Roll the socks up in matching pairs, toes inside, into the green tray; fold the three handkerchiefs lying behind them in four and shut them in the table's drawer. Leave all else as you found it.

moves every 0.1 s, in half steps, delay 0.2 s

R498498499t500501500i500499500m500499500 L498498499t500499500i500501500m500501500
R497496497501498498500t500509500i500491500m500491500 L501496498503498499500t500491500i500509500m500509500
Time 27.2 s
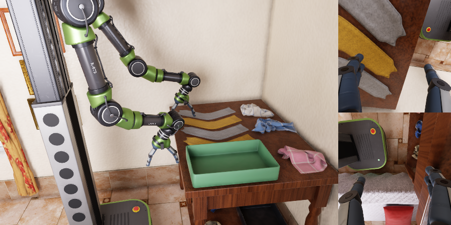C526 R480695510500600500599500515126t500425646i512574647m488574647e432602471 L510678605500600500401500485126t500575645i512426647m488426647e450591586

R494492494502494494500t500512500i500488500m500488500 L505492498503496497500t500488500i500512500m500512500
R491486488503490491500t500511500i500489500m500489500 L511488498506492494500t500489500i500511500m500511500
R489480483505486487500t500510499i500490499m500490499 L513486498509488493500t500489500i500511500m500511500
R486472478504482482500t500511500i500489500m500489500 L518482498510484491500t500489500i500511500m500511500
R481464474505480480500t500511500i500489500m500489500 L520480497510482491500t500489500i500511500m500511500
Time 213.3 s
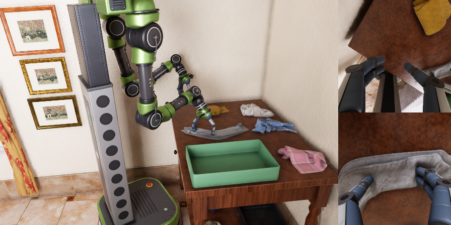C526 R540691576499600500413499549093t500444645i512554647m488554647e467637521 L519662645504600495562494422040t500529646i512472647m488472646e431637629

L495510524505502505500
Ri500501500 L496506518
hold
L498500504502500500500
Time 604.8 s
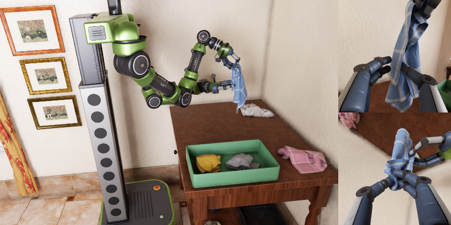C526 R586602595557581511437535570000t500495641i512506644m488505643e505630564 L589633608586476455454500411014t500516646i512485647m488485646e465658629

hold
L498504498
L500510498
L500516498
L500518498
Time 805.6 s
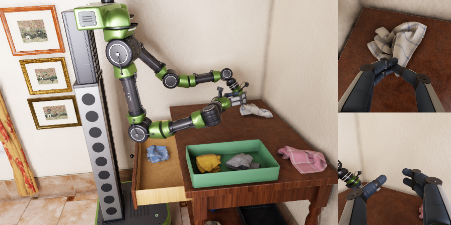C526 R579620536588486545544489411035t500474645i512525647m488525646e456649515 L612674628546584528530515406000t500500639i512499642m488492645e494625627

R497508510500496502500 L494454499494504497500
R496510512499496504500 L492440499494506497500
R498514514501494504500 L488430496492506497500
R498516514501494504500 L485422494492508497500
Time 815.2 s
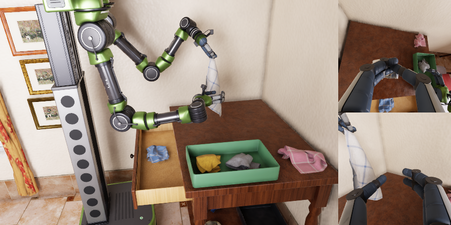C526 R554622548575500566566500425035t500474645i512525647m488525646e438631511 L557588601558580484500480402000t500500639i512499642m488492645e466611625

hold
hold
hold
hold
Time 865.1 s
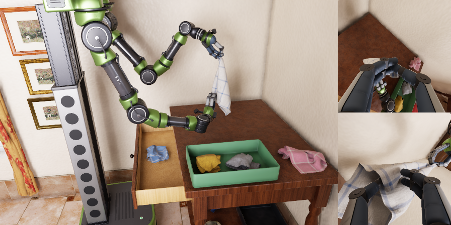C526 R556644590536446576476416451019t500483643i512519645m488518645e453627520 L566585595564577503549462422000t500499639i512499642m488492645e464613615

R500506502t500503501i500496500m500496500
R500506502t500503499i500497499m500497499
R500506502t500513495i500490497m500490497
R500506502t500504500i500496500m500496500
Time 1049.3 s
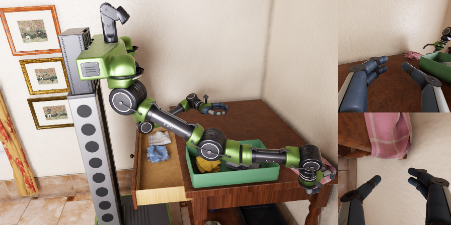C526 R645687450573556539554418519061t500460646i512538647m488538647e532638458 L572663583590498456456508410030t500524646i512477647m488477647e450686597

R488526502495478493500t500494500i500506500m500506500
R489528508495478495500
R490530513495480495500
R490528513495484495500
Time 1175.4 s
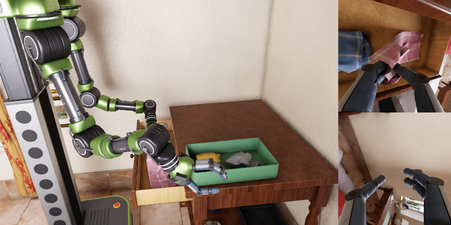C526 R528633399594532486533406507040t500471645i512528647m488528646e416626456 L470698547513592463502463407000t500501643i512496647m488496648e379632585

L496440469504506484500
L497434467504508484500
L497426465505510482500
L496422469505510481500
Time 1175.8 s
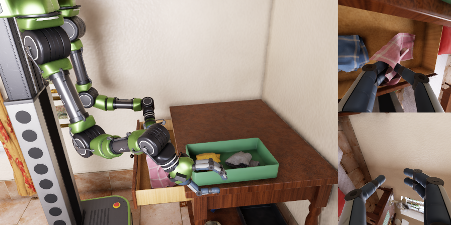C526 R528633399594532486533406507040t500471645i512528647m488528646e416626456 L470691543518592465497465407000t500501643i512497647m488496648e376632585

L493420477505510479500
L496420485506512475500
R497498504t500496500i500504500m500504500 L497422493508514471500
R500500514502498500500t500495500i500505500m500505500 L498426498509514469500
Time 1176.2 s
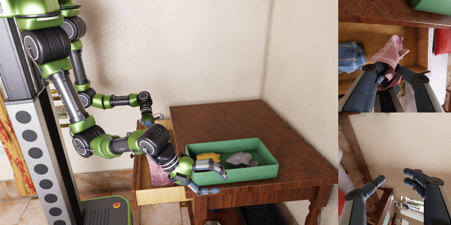C526 R528633399594532486533406507040t500471645i512528647m488528646e416626456 L470680538525591466489468406000t500501643i512496647m488496648e372632585

R504504527506496499500 L498428502509514467500
R508508542509494497500 L498430502509514467500
R510510554513492496500 L500432502509516467500
R512514567515490496500i500501500 L500434502511516467500
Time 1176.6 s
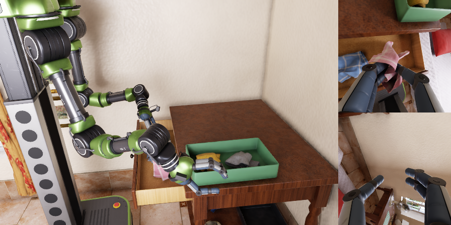C526 R528633400594532487533406506048t500467645i512532647m488532646e416626457 L470668537537587468478475406000t500501643i512497647m488495648e369632586

R513514577517488494500 L502434502511516467500
R513516587519488495500 L502436502511514467500
R512518597521486495500 L504436503509514467500
R510520607523484495500 L504436503509516467500
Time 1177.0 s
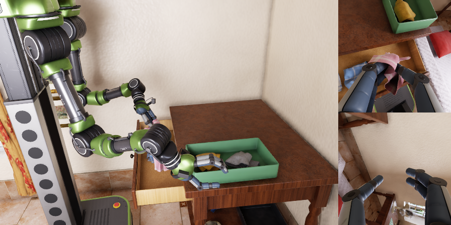C526 R530636409595531494531405501049t500466645i512533647m488533646e414627459 L471657537549582469467485407000t500501643i512497647m488495648e366632587

R509520615525484496500 L504438503509516467500
R507520618527482496500 L504438503511516467500
R502520622529482496500 L504438503511514467500
R498520621531482496500 L505436505511514467500
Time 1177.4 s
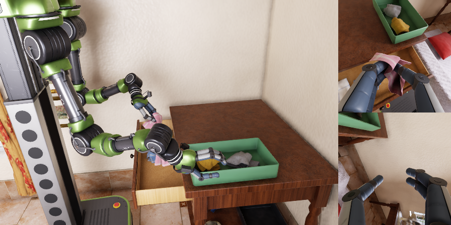C526 R532639425596529504529405492050t500466645i512533647m488533646e412628463 L472648538560574469458496409000t500501643i512497647m488495648e365632587

R492518620531482496500 L507436509509514467500
R488516620531484498500 L508438513509516467500
R486516619530484500500 L508440517509516467500
R483514617530484500500 L509440522511516467500
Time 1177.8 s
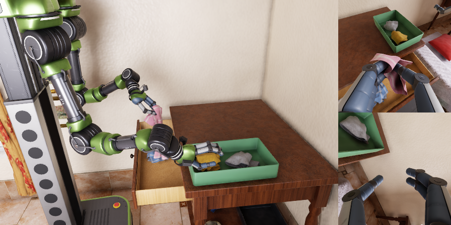C526 R533642444595525517529406480050t500466645i512533647m488533646e409630467 L473638538570564468451509413000t500501643i512497647m488495648e364632587

R479514614530484500500 L511440524511514467500
R475512612530484502500 L512440528511514467500
R472510609530484502500 L514440530509514467500
R468510608530484504500 L513440534509516467500
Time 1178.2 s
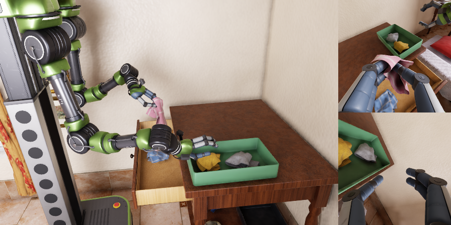C526 R531645462593522529531411467050t500466645i512533647m488533646e404631470 L475628541577553465447523418000t500501643i512497646m488495648e364632587

R466510606530484504500 L515440537509516467500
R462508604530484504500 L516440539511514467500
R459506601531484507500 L516440539511514467500
R457506599531484507500 L518438539511514465500
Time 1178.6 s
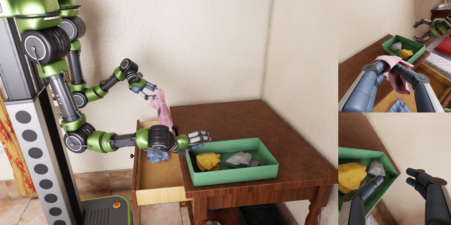C526 R526647479590518539536418456050t500466645i512533647m488533646e400631473 L478619546582541460446536424000t500501643i512498646m488495649e366632586

R453506596529486508500 L518438539511514467500
R452504592529486508500 L518436539509514467500
R448504589529486510500 L520434539509514467500
R447502585529486510500 L521432537508514471500
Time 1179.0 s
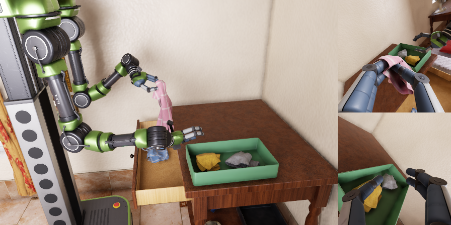C526 R520648495586514549542427446050t500466645i512533647m488533646e395632475 L481609552585529456447550431000t500501643i512498646m488495649e370632585

R445502583529486510500 L523430538508512475500
R444500581528486512500 L525426538507510479500
R442500576528486512500 L524426540507508481500
R440498574528486514500 L526424542507508481500
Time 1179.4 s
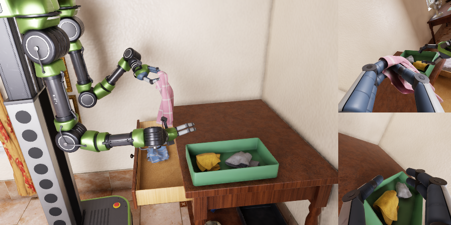C526 R512648509582511556550438439050t500466645i512533647m488533646e390632476 L484599557585517450451561437000t500501643i512498646m488495649e378632586

R439498572528486514500 L528422543505508481500
R437498568528486514500 L528422545505508482500
R438498566528488516500 L528424543505508482500
R436498561528488516500 L526430540504506484500
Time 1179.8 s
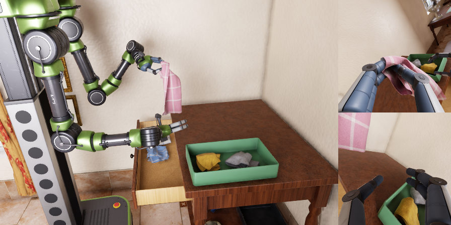C526 R504648521577508563559452435050t500466645i512533647m488533646e385632476 L489587564584510447455568442000t500501642i512498646m488495649e390630589

R435496559526488518500 L525436538504506484500
R433496555526488518500 L521442533504504486500
R434496551526488518500 L520448529504504488500
R437496545524488518500 L517456525503504490500
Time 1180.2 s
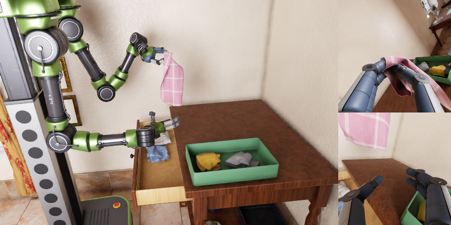C526 R494648531572505569566467433050t500466645i512533647m488533646e379631476 L493576570583504444459573445000t500501642i512498646m488495649e402627594

R442496540522488517500 L513464520503504492500
R446496534520490515500 L508476513501502494500
R451496531518490515500 L503486507
R456496526516492513500 L500494502500500498500
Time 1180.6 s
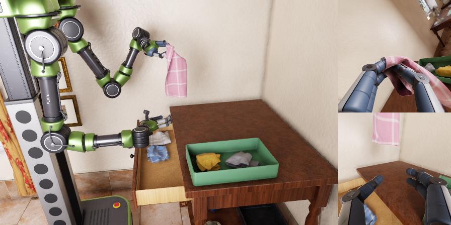C526 R484648539568503574573483434050t500466645i512533647m488533646e375631474 L496569574581501442462576447000t500501642i512498646m488495649e409624598

R461498520512492512500
R465498517511494510500
R472498512509494507500
R480498509 L498498498
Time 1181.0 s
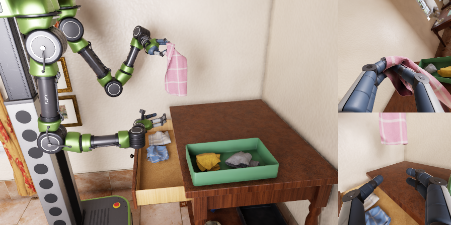C526 R477647543564501577577494436050t500466645i512533647m488533646e371630473 L497567575581500442462576448000t500501642i512498646m488495649e410623599

R489498504504498503500
hold
hold
hold
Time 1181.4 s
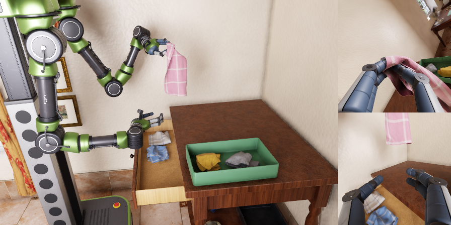C526 R474647545562500578578499438050t500466645i512533647m488533646e370630472 L497567575581500442462576448000t500501642i512498646m488495649e410623599

hold
hold
R498500498 L496498497
hold
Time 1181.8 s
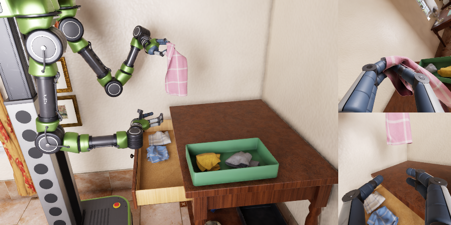C526 R474647545562500578578500438050t500466645i512533647m488533646e370630472 L497567575581500442462576448000t500501642i512498646m488495649e410623599

hold
hold
hold
hold
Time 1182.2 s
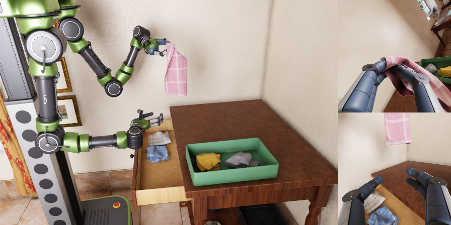C526 R474647545562500578578500438050t500466645i512533647m488533646e370630472 L497567575581500442462576448000t500501642i512498646m488495649e410623599

hold
hold
hold
hold
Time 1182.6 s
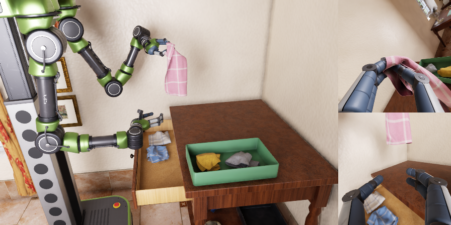C526 R474647545562500578578500438050t500466645i512533647m488533646e370630472 L497567575581500442462576448000t500501642i512498646m488495649e410623599

hold
hold
R497494504500502500500t500496500i500504500m500504500
R496490512502506498500t500490500i500510500m500510500
R495482521503510496500m500510500
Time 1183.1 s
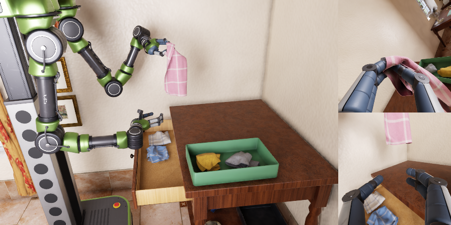C526 R474647545562500578578500438050t500466645i512533647m488533646e370630472 L497567575581500442462576448000t500501642i512498646m488495649e410623599

R496476528505512495500
R497472534505514495500
R498468538507516493500
R500466540507518493500
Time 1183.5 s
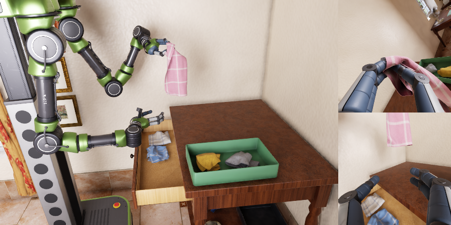C526 R474645547565499576576499435068t500457645i512542647m488542647e369630470 L497567575581500442462576448000t500501642i512498646m488495649e410623599

R502466541507518493500
R504466539505518493500
R504466539505518493500
R507466537505518493500
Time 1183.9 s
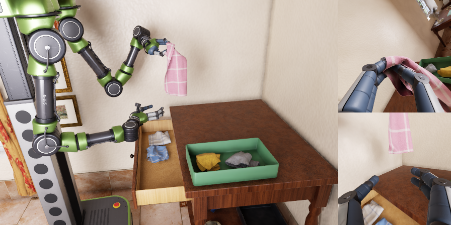C526 R474640553572494569569499428069t500456645i512542647m488543646e369629467 L497567575581500442462576448000t500501642i512498646m488495649e410623599

R509466538507518493500
R513466538507518493500
R515466537507518493500
R517468537505518493500
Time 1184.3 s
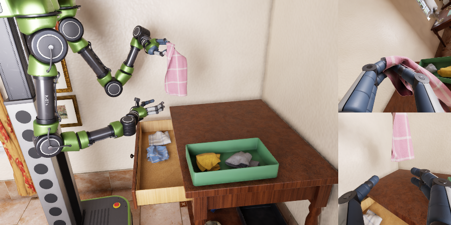C526 R476635559578489562562499421069t500456645i512543647m488543646e371629464 L497567575581500442462576448000t500501642i512498646m488495649e410623599

R519468535505518493500
R521468533505516493500
R522470532505516493500
R519476525505512495500
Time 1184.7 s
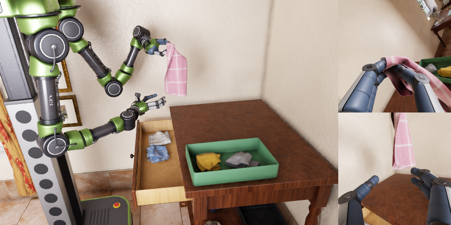C526 R479630565583484553554499416069t500456645i512543647m488543646e376630465 L497567575581500442462576448000t500501642i512498646m488495649e410623599

R515480520503510496500
R508488511502506498500
hold
hold
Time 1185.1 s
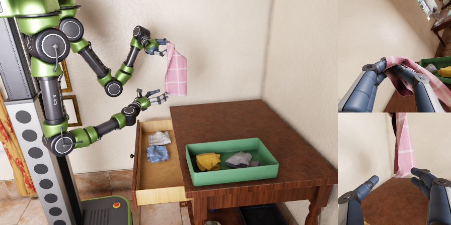C526 R482626569586480547547500412069t500456645i512543647m488543646e380631468 L497567575581500442462576448000t500501642i512498646m488495649e410623599

hold
hold
R503496496500502500500t500501500i500499500m500499500
R507494495
R511492492500504500500t500505500i500496500m500496500
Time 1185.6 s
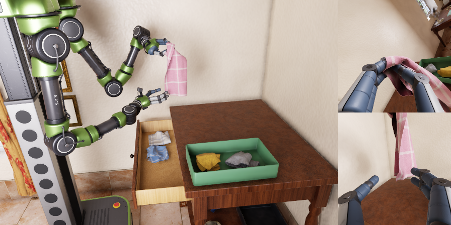C526 R483625570587480545546500411069t500456645i512543647m488543646e381631468 L497567575581500442462576448000t500501642i512498646m488495649e410623599

R514492490500504502500t500503500i500497500m500497500
R516492488498504502500t500507500i500494500m500494500
R518492489498504502500t500501500i500498500m500498500
R518492489498504502500t500505500i500496500m500496500
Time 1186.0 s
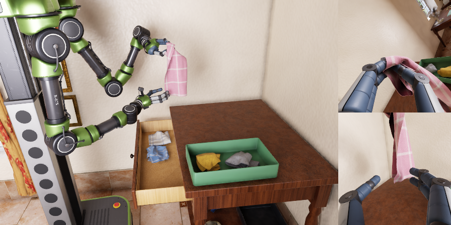C526 R485624569588480544545500410063t500460645i512540647m488540646e382631469 L497567575581500442462576448000t500501642i512498646m488495649e410623599

R518492489500504502500t500501500i500499500m500499500
R518494490500504502500t500499500
R520496491500504502500t500501500
R519496493t500501500i500499500m500498500
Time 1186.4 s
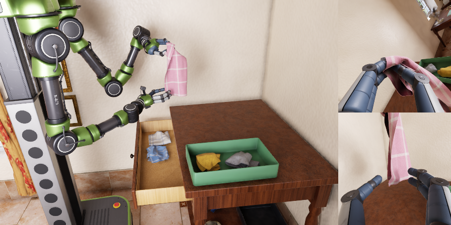C526 R488623567589481542543500410056t500464645i512537647m488537647e382631469 L497567575581500442462576448000t500501642i512498646m488495649e410623599

R519498493t500502500i500497500m500497500
R521498493t500506499i500495499m500495499
R521500493t500503500i500497500m500497500
R521498495t500506499i500496499m500496499
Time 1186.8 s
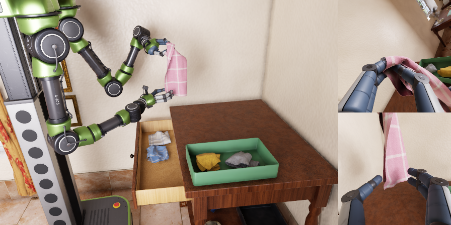C526 R491623566590482541541500409054t500464645i512535647m488535647e383632471 L497567575581500442462576448000t500501642i512498646m488495649e410623599

R521498495t500511498i500491499m500491499
R519498497t500502500i500499500m500499500
R517500496t500497501i500501501m500501501
Ri500503501
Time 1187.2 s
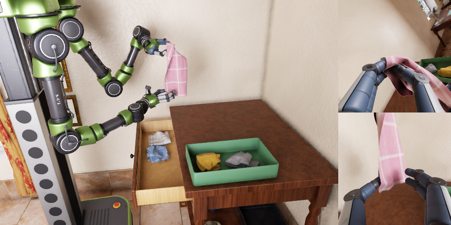C526 R495623566590482541541500409038t500473644i512529646m488528646e384632472 L497567575581500442462576448000t500501642i512498646m488495649e410623599

hold
R500498498
hold
hold
